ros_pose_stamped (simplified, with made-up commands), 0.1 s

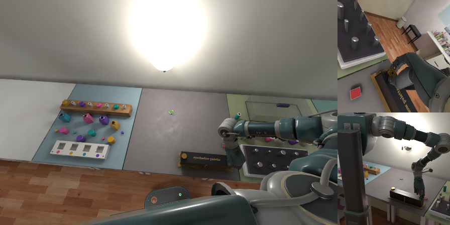R 229 -361 88, -1 -1 -100, -94 -33 2, 20, tips 14 30 123, 24 66 125, 6 64 124, -9 40 61, -21 39 55. Base. Camera 121 -17 822, 52 -9 -85, -17 -99 0
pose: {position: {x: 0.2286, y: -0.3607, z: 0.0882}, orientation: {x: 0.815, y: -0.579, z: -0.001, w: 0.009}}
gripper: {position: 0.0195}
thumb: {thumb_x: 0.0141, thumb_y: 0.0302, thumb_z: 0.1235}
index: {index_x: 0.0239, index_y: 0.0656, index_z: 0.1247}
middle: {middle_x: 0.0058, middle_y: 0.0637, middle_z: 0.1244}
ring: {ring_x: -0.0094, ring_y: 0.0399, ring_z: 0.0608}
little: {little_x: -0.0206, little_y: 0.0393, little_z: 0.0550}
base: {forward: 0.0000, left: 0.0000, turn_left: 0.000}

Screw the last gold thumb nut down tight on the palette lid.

pose: {position: {x: 0.2268, y: -0.3612, z: 0.0885}, orientation: {x: 0.651, y: -0.759, z: 0.000, w: 0.007}}
gripper: {position: 0.0044}
thumb: {thumb_x: 0.0172, thumb_y: 0.0422, thumb_z: 0.1204}
index: {index_x: 0.0224, index_y: 0.0602, index_z: 0.1236}
middle: {middle_x: 0.0058, middle_y: 0.0601, middle_z: 0.1232}
ring: {ring_x: -0.0094, ring_y: 0.0399, ring_z: 0.0584}
little: {little_x: -0.0206, little_y: 0.0393, little_z: 0.0530}
